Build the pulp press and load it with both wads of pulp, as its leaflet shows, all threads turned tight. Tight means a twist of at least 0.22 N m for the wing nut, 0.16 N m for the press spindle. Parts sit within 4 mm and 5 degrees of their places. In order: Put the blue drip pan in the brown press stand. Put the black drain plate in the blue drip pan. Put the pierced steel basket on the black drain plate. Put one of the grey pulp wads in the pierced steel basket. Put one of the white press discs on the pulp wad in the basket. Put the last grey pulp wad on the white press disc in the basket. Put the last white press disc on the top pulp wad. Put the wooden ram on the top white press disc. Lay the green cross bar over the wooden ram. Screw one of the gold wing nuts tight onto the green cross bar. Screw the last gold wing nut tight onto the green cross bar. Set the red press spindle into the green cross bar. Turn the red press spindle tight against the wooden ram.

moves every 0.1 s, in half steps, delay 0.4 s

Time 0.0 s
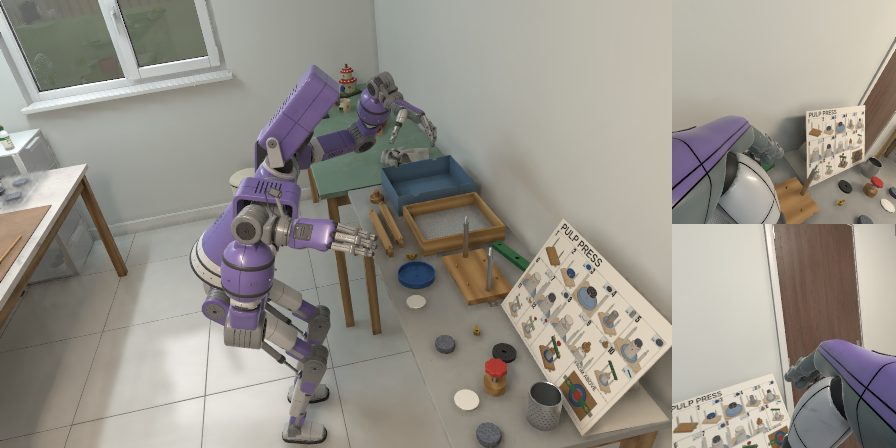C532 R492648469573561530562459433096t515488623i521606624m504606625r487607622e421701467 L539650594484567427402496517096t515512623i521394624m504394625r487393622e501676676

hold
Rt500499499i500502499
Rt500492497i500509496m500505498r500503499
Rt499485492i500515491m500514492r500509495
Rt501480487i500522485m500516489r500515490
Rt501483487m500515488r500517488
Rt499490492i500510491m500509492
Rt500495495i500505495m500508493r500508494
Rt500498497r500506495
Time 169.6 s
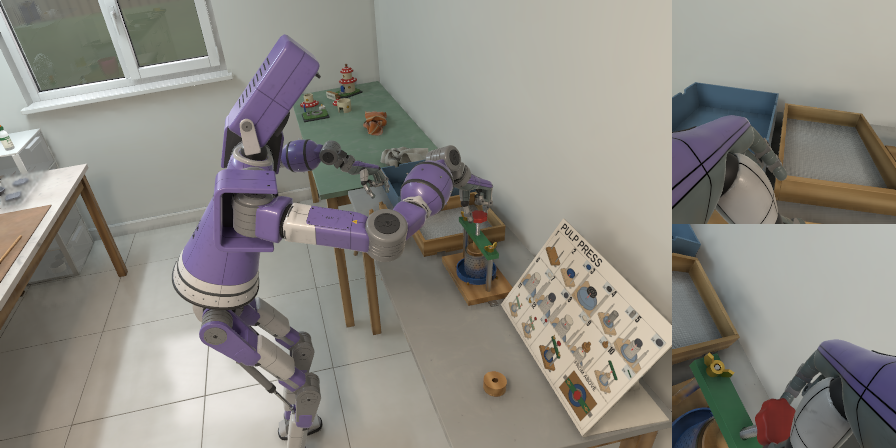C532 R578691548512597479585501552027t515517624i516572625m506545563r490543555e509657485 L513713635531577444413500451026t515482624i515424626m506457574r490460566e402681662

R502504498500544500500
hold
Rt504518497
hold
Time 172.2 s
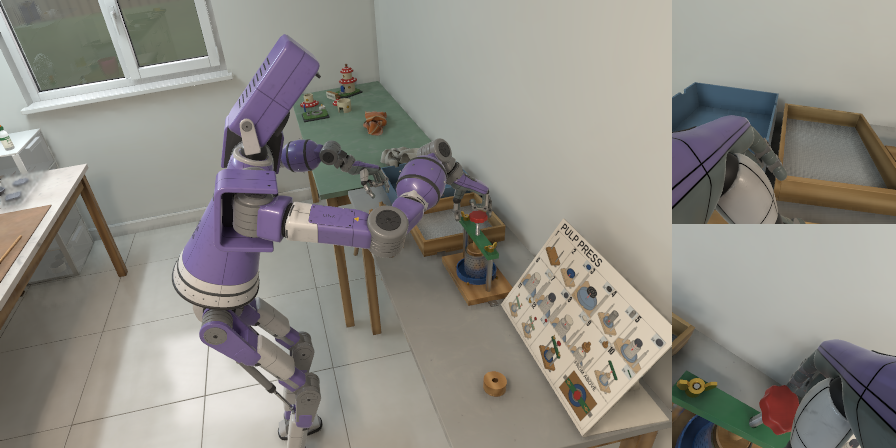C532 R573690547500599489600500503047t515506625i515593625m506544574r490541566e510658490 L513713635531577444413500451026t515482624i515424626m506457574r490460566e402681662

R471502500504490501500i502490500
R474502517500488500500i502491500
R478502530500488500500
R485502544500486502500
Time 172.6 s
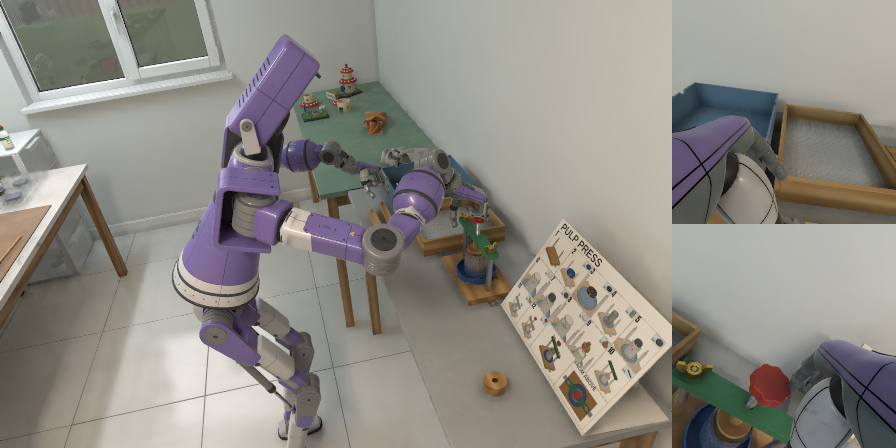C532 R569691540500600500600500509046t515506625i514591625m506544574r490541566e506662478 L513713634531577444413500451026t515482624i515424626m506457574r490460566e402681662

R496502552500486502500i503504501e511494527
R510504543500488500500i503511502
R519504528500488500500i502515502
R526504511500490500500i501517501
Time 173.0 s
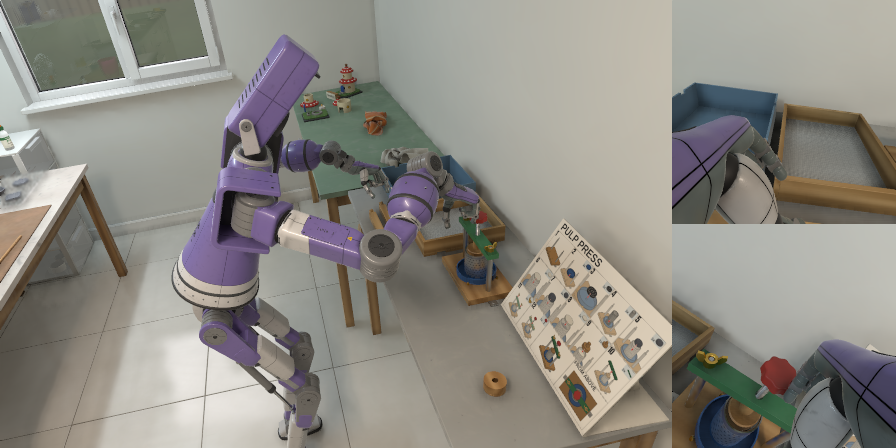C532 R564691542501600500599499515039t515506625i514576624m506544574r490541566e505663475 L513713634531577444413500451026t515482624i515424626m506457574r490460566e402681662

R531504498500490500500i500516499
R532504482500490500500i498513499
R531502468500492500500i497509498
R525502456500492500500i496503499
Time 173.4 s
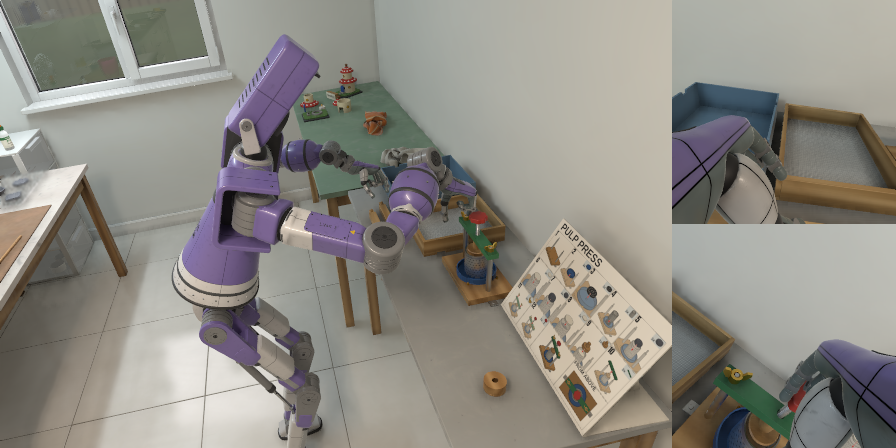C532 R566691551500600500597500524041t515506625i518580626m506544574r490541566e507663480 L513713635531577444413500451026t515482624i515424626m506457574r490460566e402681662

R516502452500492500500i496497500
R503502454500490500500i497493501
R491502462500490500500i497490501
R482502476500490500500i499489501
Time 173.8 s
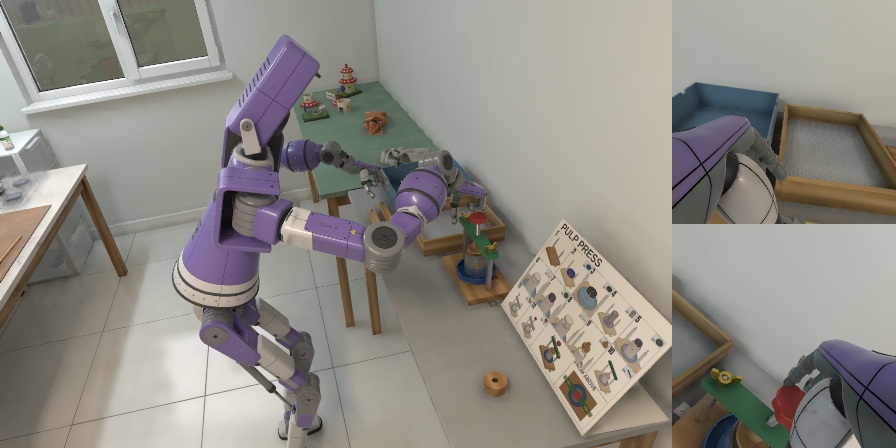C532 R571691547500600500595500531050t515506625i519598625m506544574r490541566e507662479 L513713635531577444413500451026t515482624i515424626m506457574r490460566e402681662

R475502491500490500500i500489501
R472502507500490500500i501490501
R471502521500490502500i503490501
R474502538500488502500i503492501
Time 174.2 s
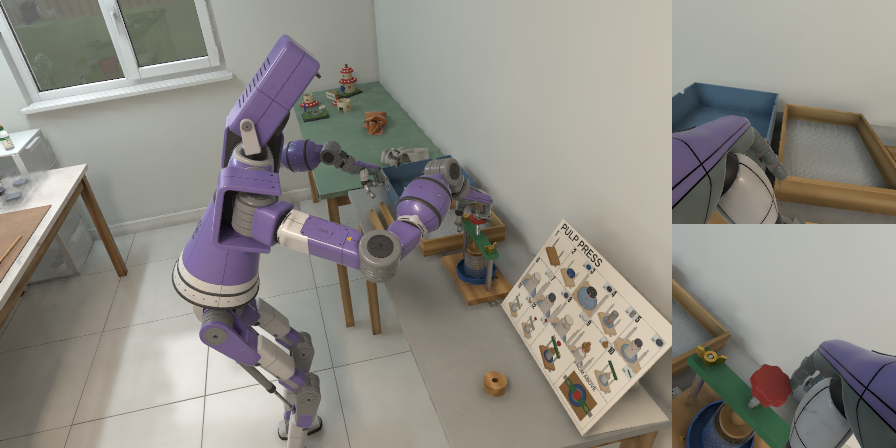C532 R572692538500600501593500538048t515506625i513595624m506544574r490541566e504662472 L513713635531577444413500451026t515482624i515424626m506457574r490460566e402681662

R480504551500484502500i503498500
R492504549500484500500i502507501
R509504536500488500500i502513501
R522504521500490500500i501515500e512490523
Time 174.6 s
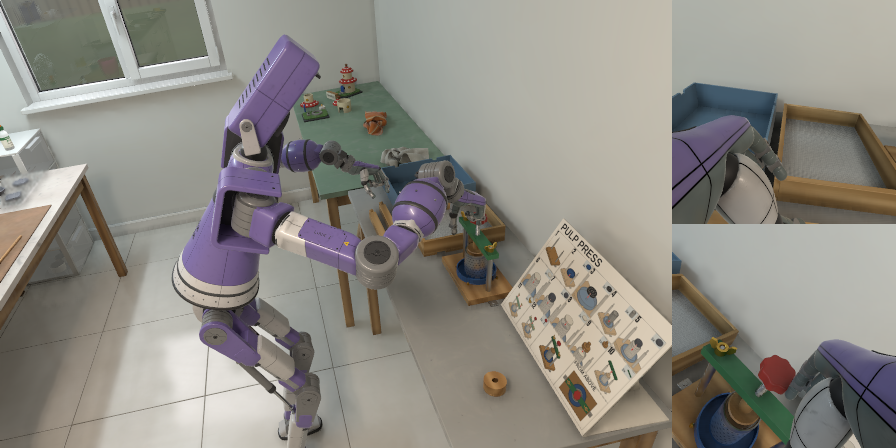C532 R567691538500600500591499542041t515506625i513580625m506544574r490541566e502663469 L513713634531577444413500451026t515482624i515424626m506457574r490460566e402681662

R531504506500490502500i500516500
R536502491500490500500i499514499
R540502475500492500500i499511499
R538502463498492500500i498505499
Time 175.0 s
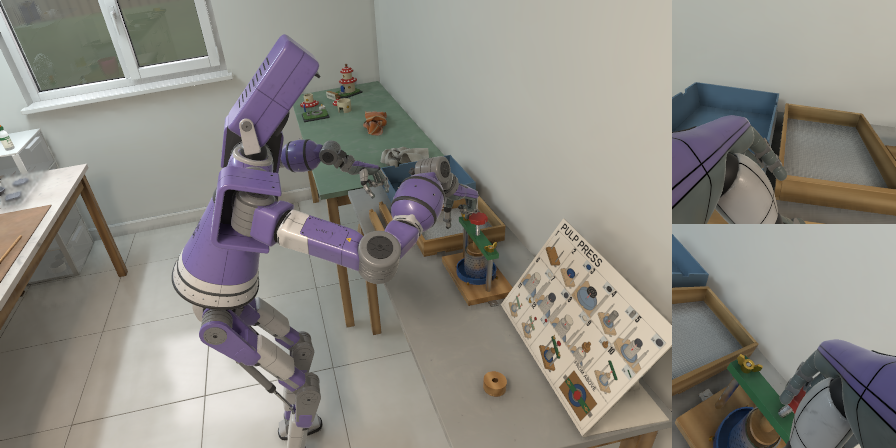C532 R565692547500600500586499551040t515506625i517578626m506544574r490541566e504664473 L513713635531577444413500451026t515482624i515424626m506457574r490460566e402681662

R530502455498492500500i497499500
R517500456500492498500i497494501
R504502460500492500500i497490501
R490502469500492500500i497488501
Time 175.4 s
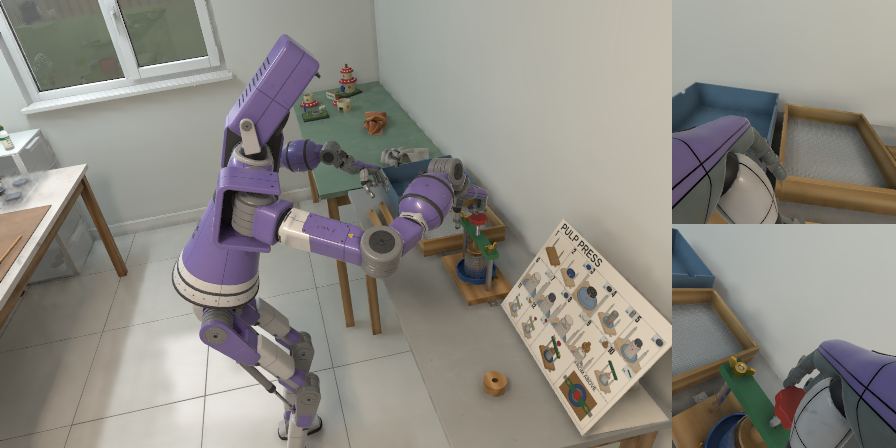C532 R572692546500600501582500557049t515506625i519597625m506544574r490541566e505662475 L513713635531577444413500451026t515482624i515424626m506457574r490460566e402681662

R480502480500490500500i498486501
R470502496500490500500i500487501
R467502512500490502500i502489501
R466502528500488502500i502493501
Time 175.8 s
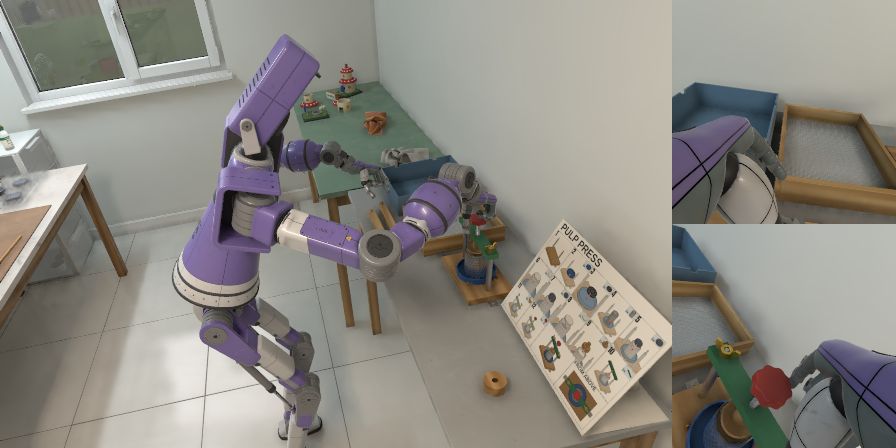C532 R574693537500600500578500563049t515506625i515597624m506544574r490541566e504662472 L513713635531577444413500451026t515482624i515424626m506457574r490460566e402681662

R469504543500486502500i502500501
R483506544500486500500i502507501
R498506538500486500500i502513501
R515506527500488502500i501516500
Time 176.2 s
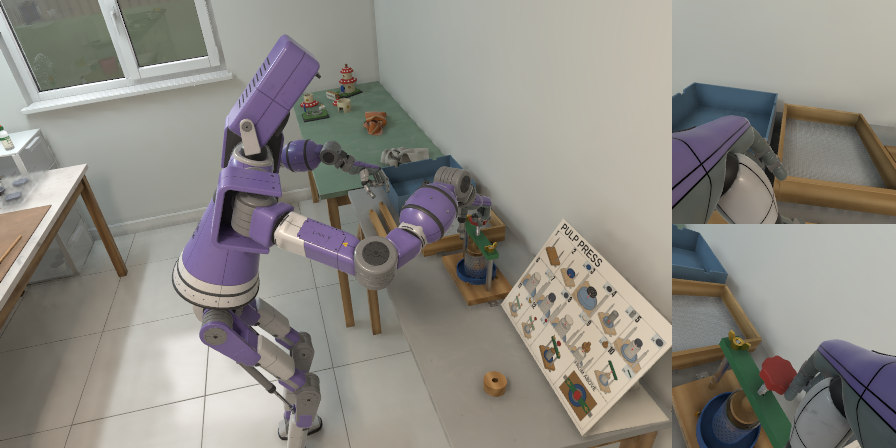C532 R569692535500600500575499567040t515506625i513579625m506544574r490541566e502663467 L513713634531577444413500451026t515482624i515424626m506457574r490460566e402681662

R527504516500490502500i499518500
R536502501498492500500i498515499
R544502486498492498500i498512499
R544502474500492500500
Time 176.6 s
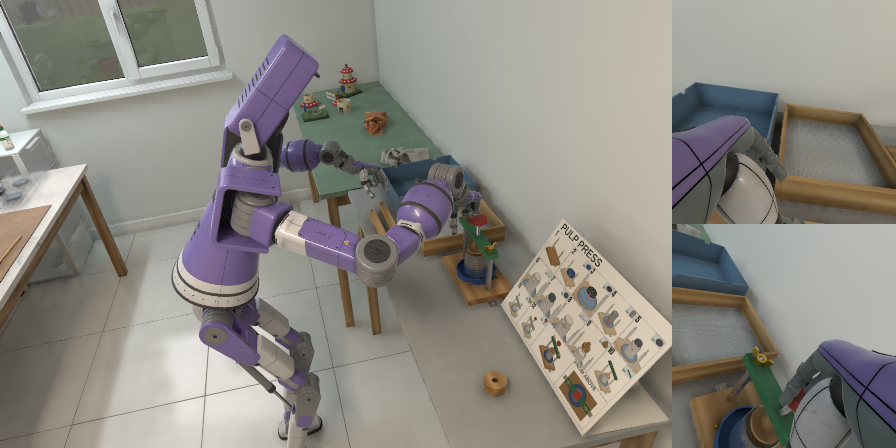C532 R566693544500600501568499574039t515506625i517576626m506544574r490541566e503664470 L513713635531577444413500451026t515482624i515424626m506457574r490460566e402681662

R540502465500492500500i498498500
R528502463498492500500i497493500
R514502462498492500500i497490501
R500502467500492500500i498488501
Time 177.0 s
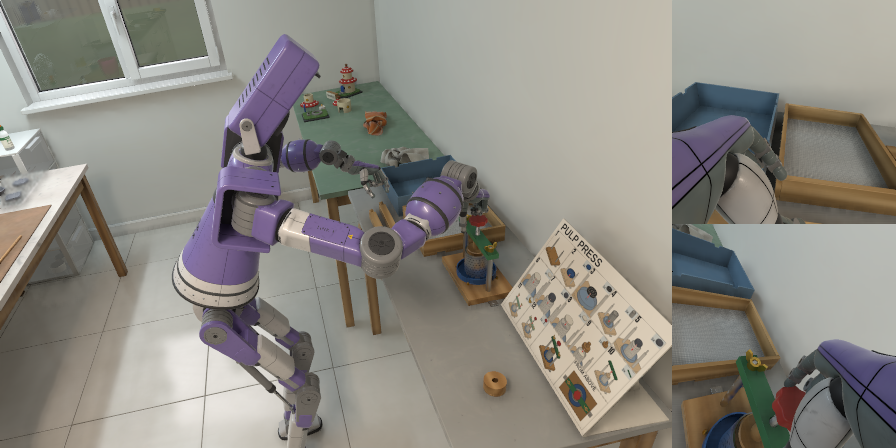C532 R573693544500600500562500579050t515506625i518598625m506544574r490541566e505663475 L513713635531577444413500451026t515482624i515424626m506457574r490460566e402681662

R487502475500490500500i499487501
R472502488500490500500i501488501e489500473
R463502501500490500500i503489501
R460502518500488502500i503493501
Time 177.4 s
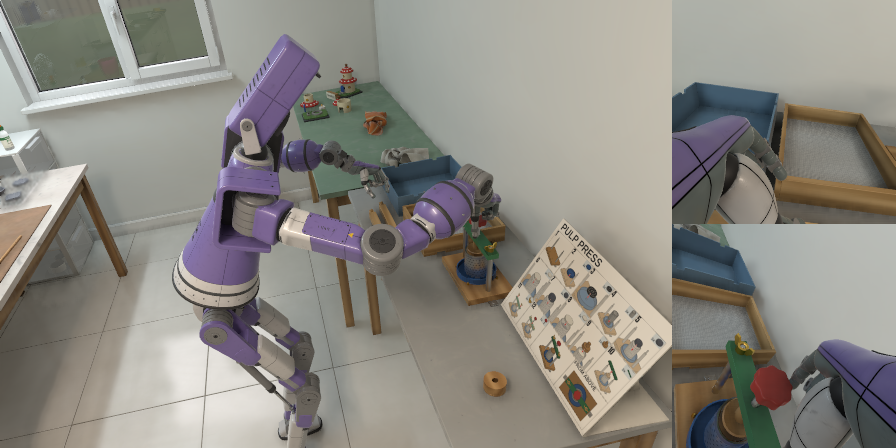C532 R577694537500600500557500582049t515506624i514597624m506544574r490541566e506661476 L513713635531577444413500451026t515482624i515424626m506457574r490460566e402681662

R459504531500484502500
R474504536500486502500i502507501
R489506535500488500500i501512501
R506504530500488500500i501515501
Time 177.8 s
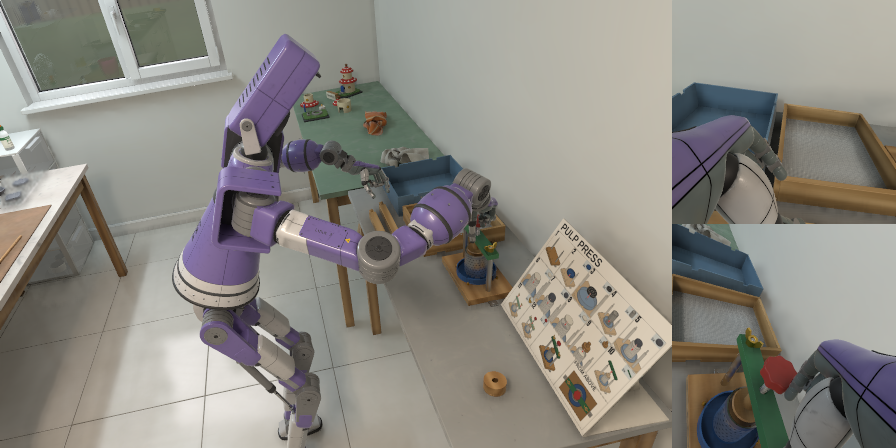C532 R573694533501600501553499585040t515506625i513579625m506544574r490541566e504661470 L513713634531577444413500451026t515482624i515424626m506457574r490460566e402681662

R522504523498490500500i500517500
R536504513498490500500i499516499
R546504503498492500500i498517499
R551504502500496500500i496520498
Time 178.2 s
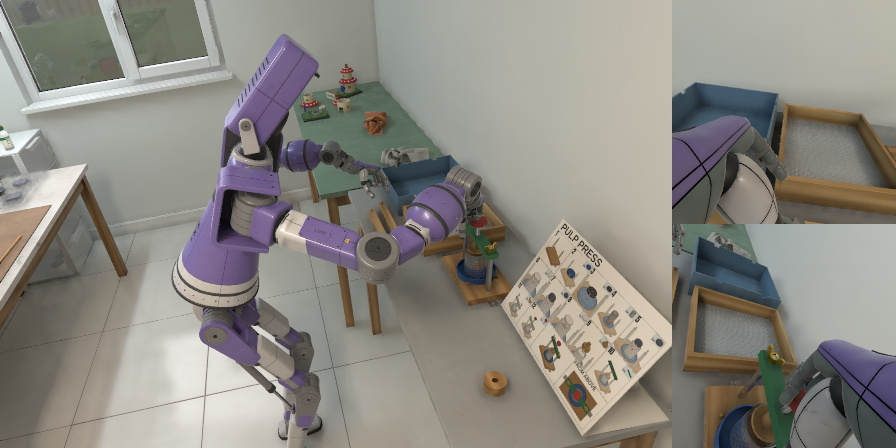C532 R567694540500600501544499590039t515506625i517576626m506544574r490541566e503663471 L513713635531577444413500451026t515482624i515424626m506457574r490460566e402681662

R549506510i493519498
R531506520i493504498
R509500526498502498500i497494500
R500498520i499490501
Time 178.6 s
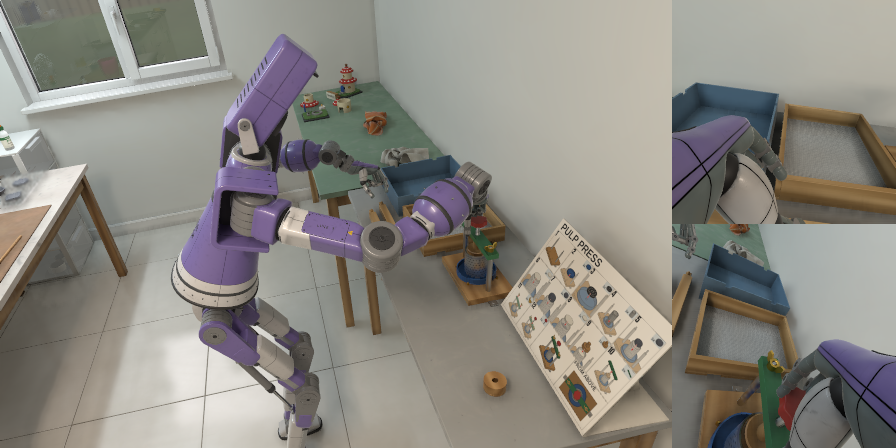C532 R572694543499600501536500593045t515506625i523588626m506544574r490541566e507661479 L512713635531577444413500451026t515482624i515424626m506457574r490460566e402681662

Ri501491502
Ri501495501
R502500500
hold
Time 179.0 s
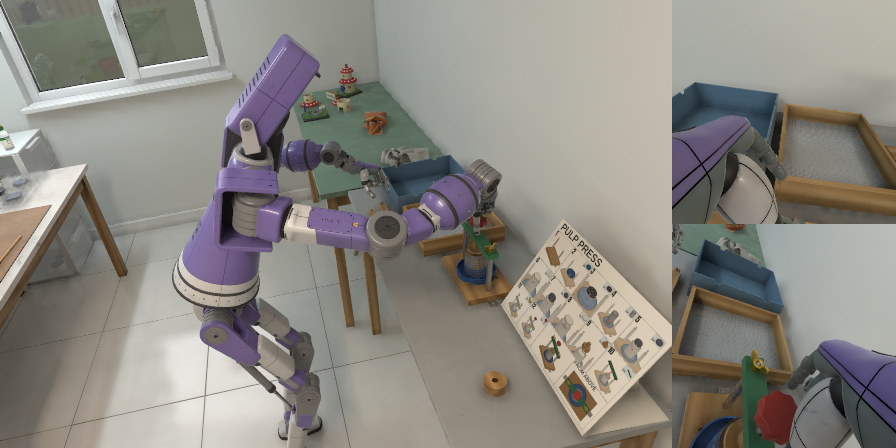C532 R578695547500600500537500593048t515506624i514595624m506544574r490541566e509659487 L513713635531577444413500451026t515482624i515424626m506457574r490460566e402681662

hold
Rt500504500i500495500
hold
Ri500495500
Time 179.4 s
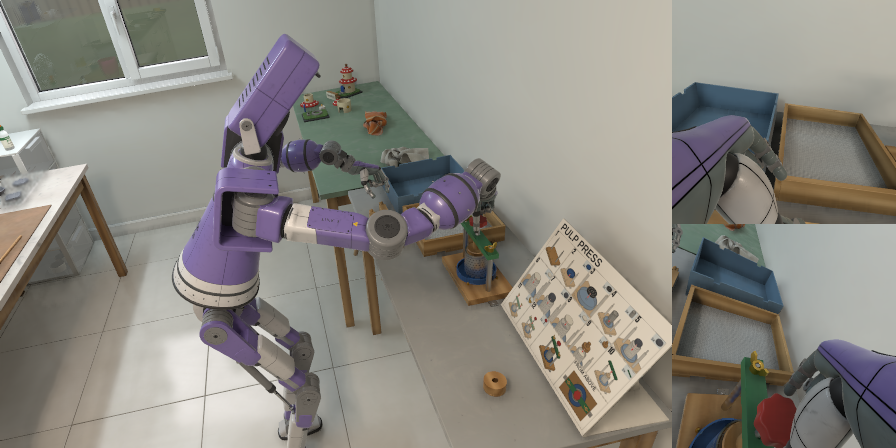C532 R578695547500600500537500593045t515506625i515588625m506544574r490541566e509659487 L513713635531577444413500451026t515482624i515424626m506457574r490460566e402681662

Rt500503500i500495500
Rt500503500i500495500
Rt500503500i500495500
Rt500503500i500495500
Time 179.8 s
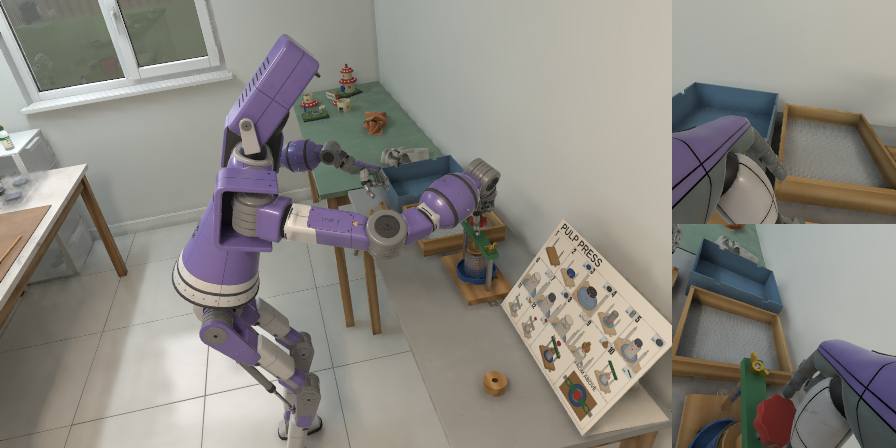C532 R578695547500600500537500593039t515509625i515583625m506544574r490541566e509659487 L513713635531577444413500451026t515482624i515424626m506457574r490460566e402681662

Rt500504500i500495500
Rt500504500i499500500
Rt500504500
Rt500504500i500501500
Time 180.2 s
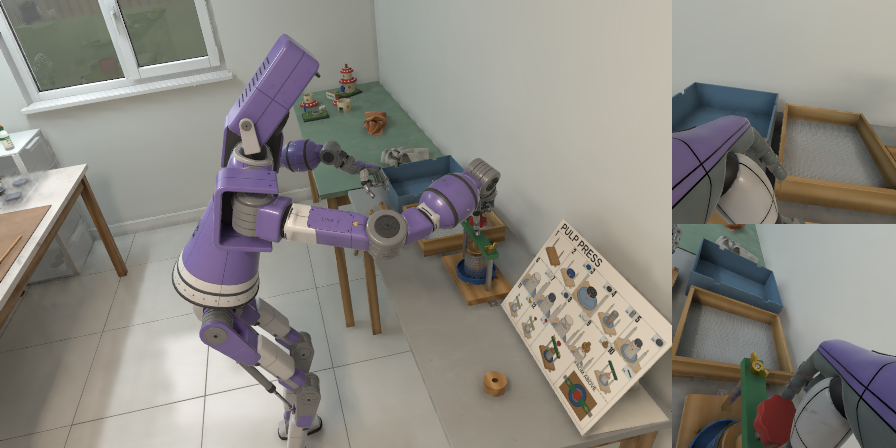C532 R578695547500600500537500593034t515512624i515578625m506544574r490541566e509659487 L513713635531577444413500451026t515482624i515424626m506457574r490460566e402681662

Rt500505500
hold
Rt500504499i500494499
Rt501513498i502485498m500500497r500500497
Rt502521495i503477495
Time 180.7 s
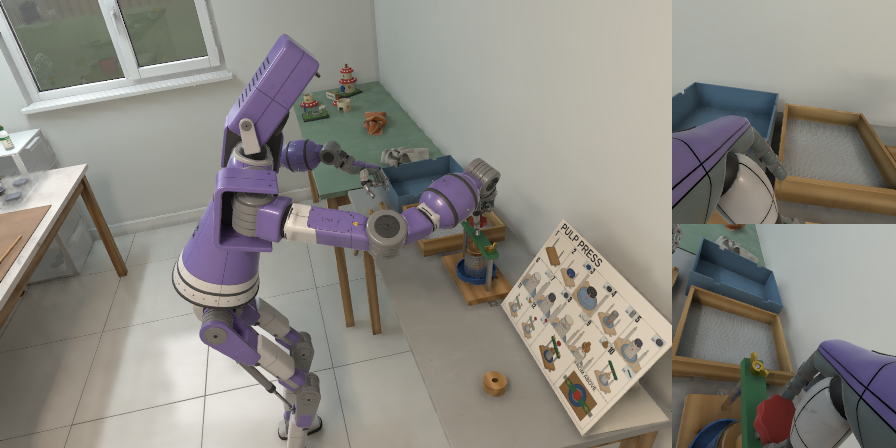C532 R578695547500600500537500593028t515518625i515578626m506544574r490541566e509659487 L513713635531577444413500451026t515482624i515424626m506457574r490460566e402681662

Rt502523495i503477495m500500497r500500497
Rt502524494i503477494m500500497r500500497
Ri502477494m500500497
Rm500500497r500500497
Rm500500497r500501497
hold
R500500500500504500500m500500497r500501497
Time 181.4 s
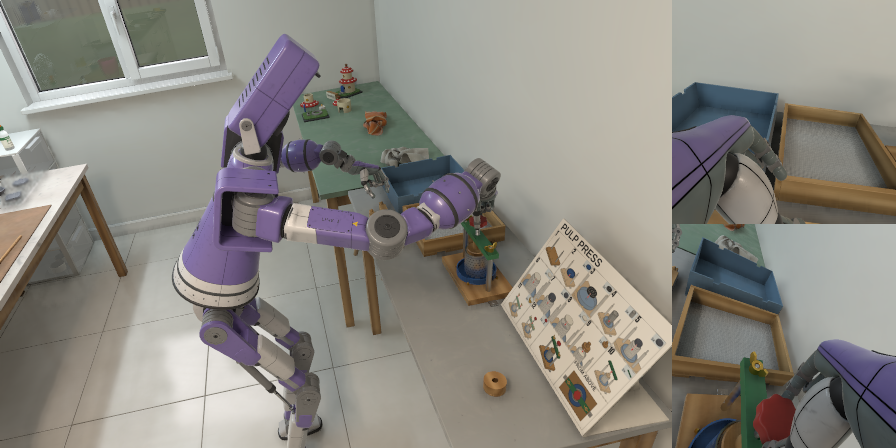C532 R578695547500600500537500593025t515520624i516575625m506544571r490541562e509659487 L513713635531577444413500451026t515482624i515424626m506457574r490460566e402681662

R500500500500530500500
R500500500500560500500m500500497r500501498
R500500500500576500500
R500500498500574498500t509523495m500501498r500501499e493502472
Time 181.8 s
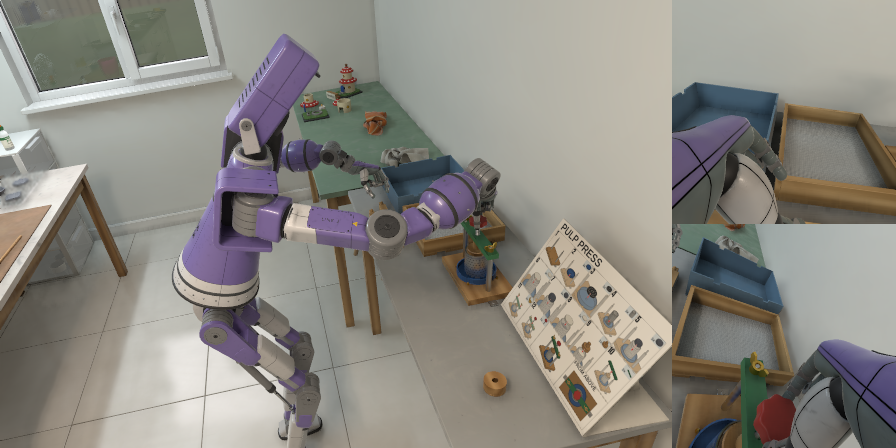C532 R578695547500600500537500593025t515520624i514575625m506544567r490542559e509659487 L513713635531577444413500451026t515482624i515424626m506457574r490460566e402681662

R502500498502546498500
R502500498502520500500t514523495
hold
hold
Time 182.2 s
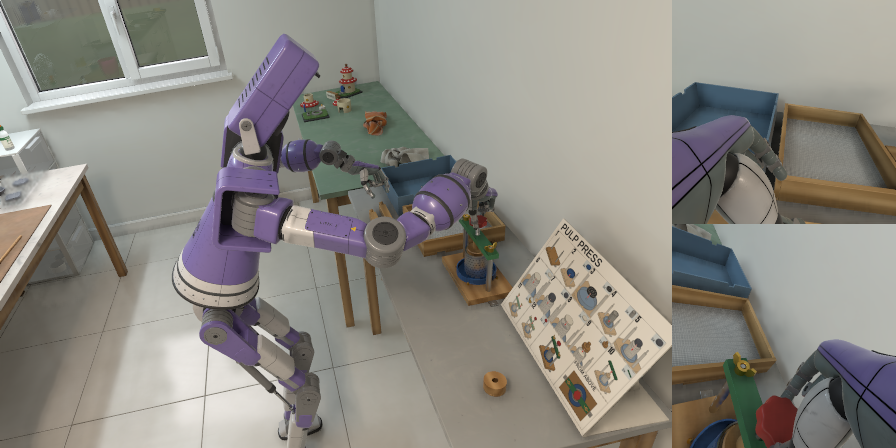C532 R578695548500600500567500575024t509520624i516575625m506544564r490543556e508661482 L513713635531577444413500451026t515482624i515424626m506457574r490460566e402681662

Rt511518497i501484497
Rt504506499i500495499
Rt500499500i500501500
Rt500499500i500501500
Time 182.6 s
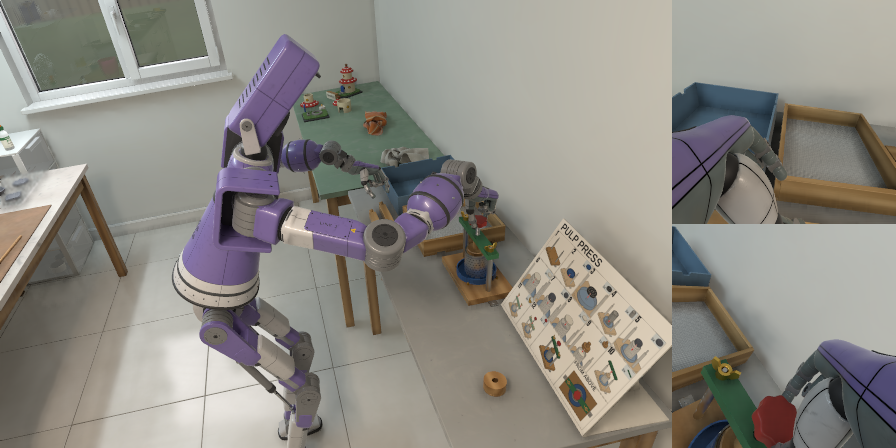C532 R578695547501600501580499560024t508520624i516574625m506545563r490543556e507661480 L513713635531577444413500451026t515482624i515424626m506457574r490460566e402681662

Rt500498500i500501500
Rt501498500i500502500
Rt502493500i500506500m500500502r500499502
Rt505489500i500511500m500499506r500499505
Rt505491500i499508500r500497506
Rt504496500i499503500m500500506r500498507
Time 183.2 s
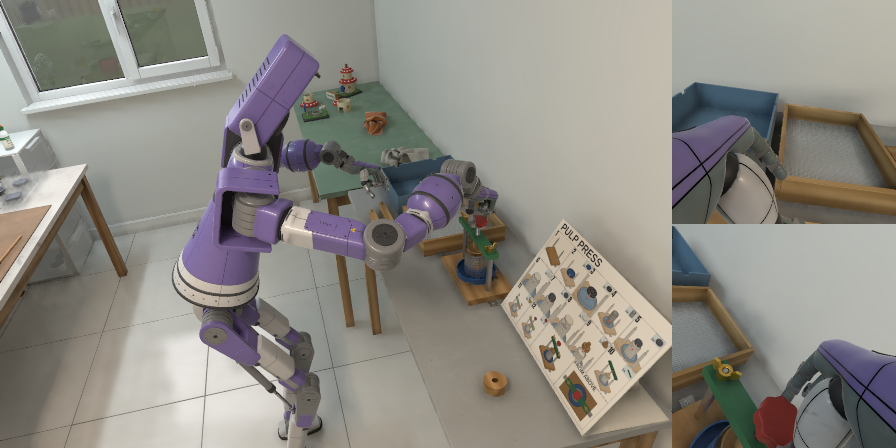C532 R578695547500600501581499559028t508518624i516576625m506545563r490543556e507661480 L513713635531577444413500451026t515482624i515424626m506457574r490460566e402681662

Ri499500500m500500506r500499505
Rt502500500r500500504
Rm500500503
hold
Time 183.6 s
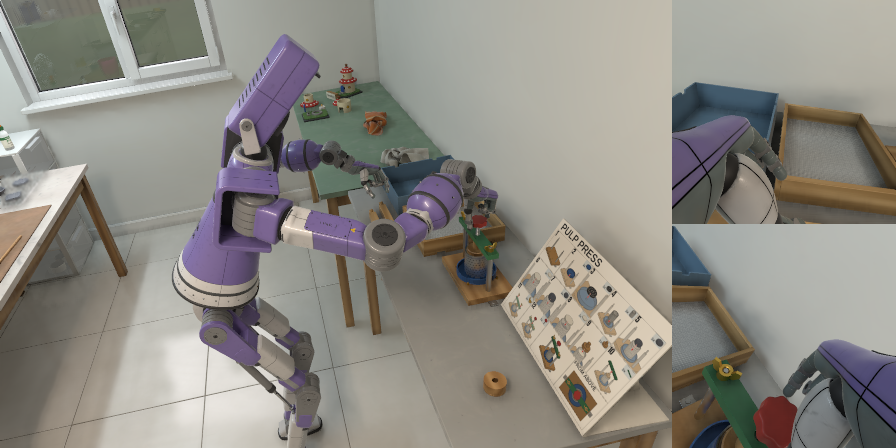C532 R578695547500600501581499559042t513508624i515586625m506544568r490541561e507661480 L513713635531577444413500451026t515482624i515424626m506457574r490460566e402681662

Rm500500501
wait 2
R495468495500504500500t500498500i500502500
R487442485504512499500
R468454457515534497500
R449492430526554495500
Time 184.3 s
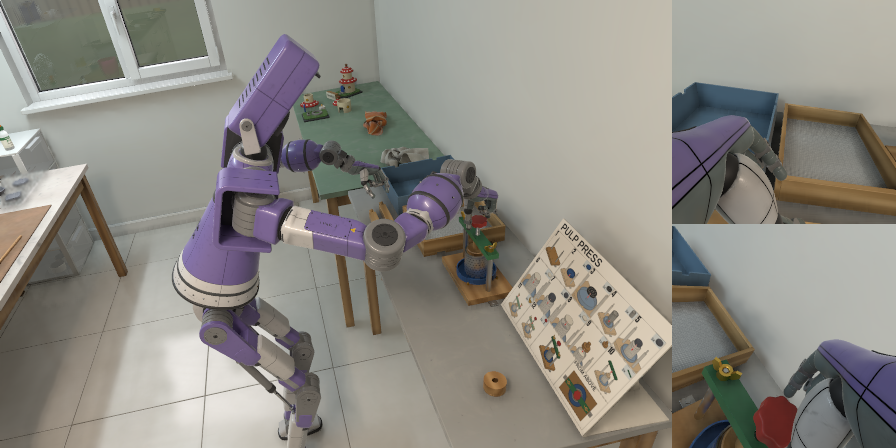C532 R578695547500600501581499559042t515508624i515586625m506544574r490540566e507661480 L513713635531577444413500451026t515482624i515424626m506457574r490460566e402681662

R439522418532564494500
R437536420534568495500
R438546422531568496500e425534416
R438550424531568496500e425526426
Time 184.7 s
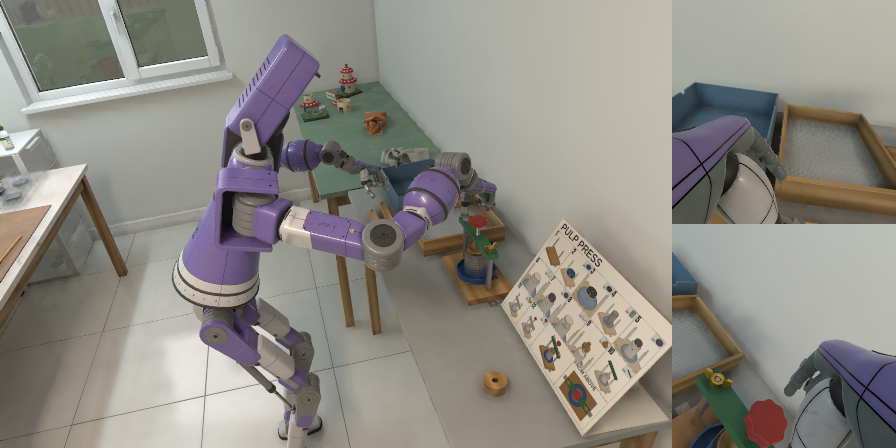C532 R575687544502600505587496549044t515506624i515587625m506544574r490540566e506659474 L513713635531577444413500451026t515482624i515424626m506457574r490460566e402681662

R438548424532566494500
R436550424532568494500
R438548424532568494500
R437550426532568494500
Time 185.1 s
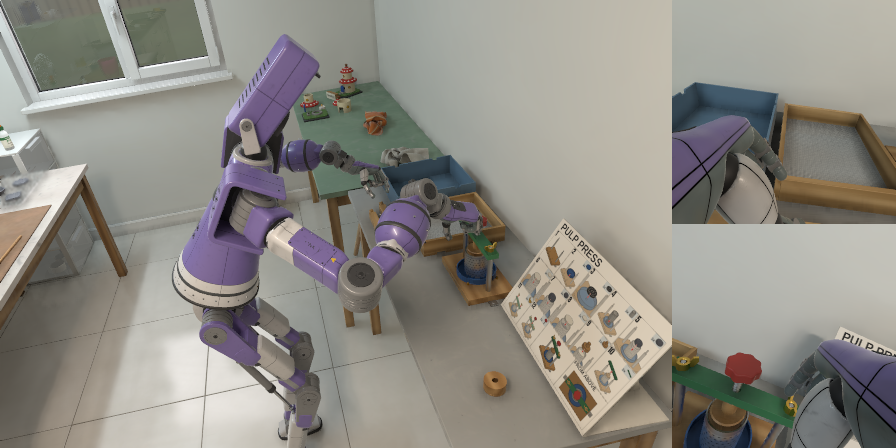C532 R562693528514596525599485501045t515506624i515587625m506544574r490540566e491668453 L513713635531577444413500451026t515482624i515424626m506457574r490460566e402681662

R437550426532568494500
R440546431529564496500e453508478
R452540443523554497500e468506485
R467528461515538497500
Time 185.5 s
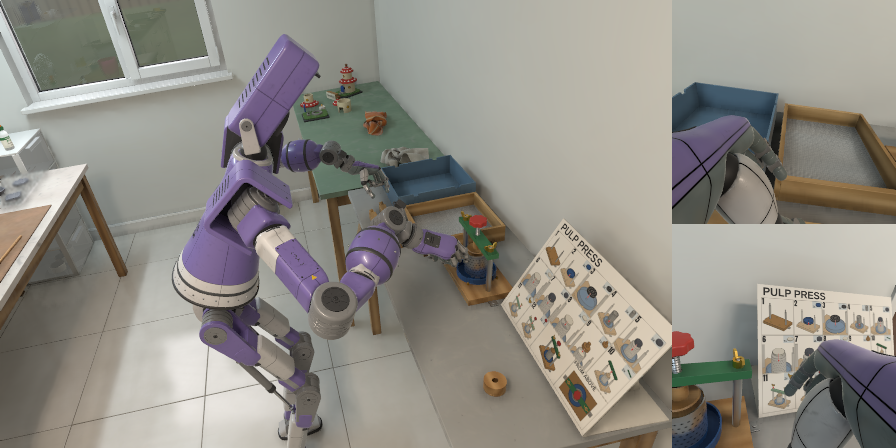C532 R550702512533588535587486452045t515506624i515587625m506544574r490540566e475673442 L513713635531577444413500451026t515482624i515424626m506457574r490460566e402681662

R482518478508522500500
hold
hold
hold
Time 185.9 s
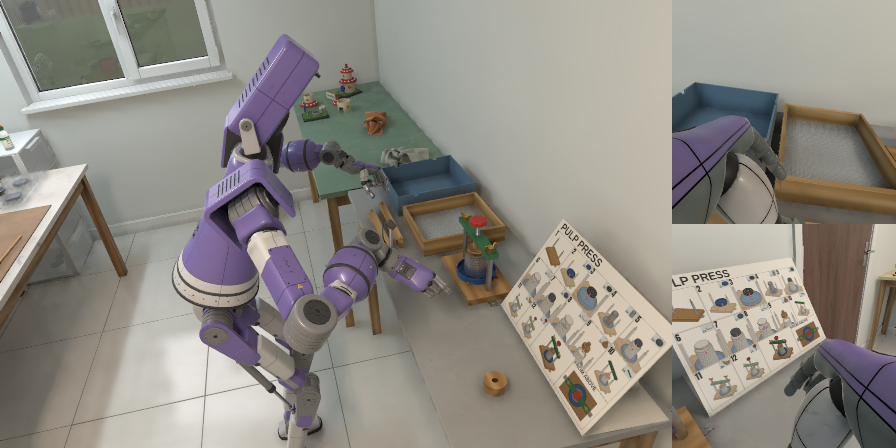C532 R539711499552578534557497418045t515506624i515587625m506544574r490540566e465674437 L513713635531577444413500451026t515482624i515424626m506457574r490460566e402681662

hold
hold
hold
hold
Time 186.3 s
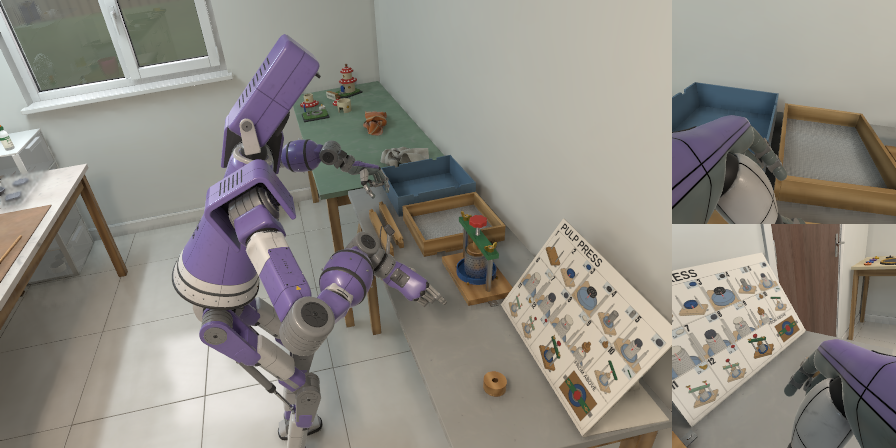C532 R537713496556577532549500413045t515506624i515587625m506544574r490540566e464675436 L513713635531577444413500451026t515482624i515424626m506457574r490460566e402681662

hold
hold
hold
hold
